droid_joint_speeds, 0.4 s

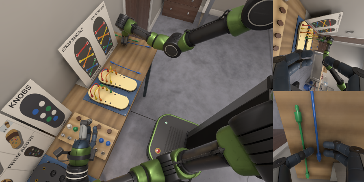R joints 11 33 63 -40 -81 -104, 672 -408 820, 6 -3 -100, -10 99 -4, 20, tips 0 -19 129, 12 19 130, -12 18 130. L joints 39 11 102 117 -100 118, 501 273 1063, 30 -89 -34, 10 -33 94, 27, tips 0 23 129, 12 -22 131, -12 -21 131. Torso joints 597. Base. Camera 303 363 1586, 16 -46 -87, -93 -37 3

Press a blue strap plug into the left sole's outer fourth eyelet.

[0.00, 0.01, -0.02, 0.00, 0.01, 0.01, 0.94, 0.000, 0.014, -0.001, 0.000, -0.012, -0.001, 0.000, -0.014, 0.000, 0.00, 0.00, 0.00, 0.00, 0.00, 0.00, 0.79, 0.000, 0.000, 0.000, 0.000, 0.000, 0.000, 0.000, 0.000, 0.000, 0.000, 0.000, 0.000, 0.000]
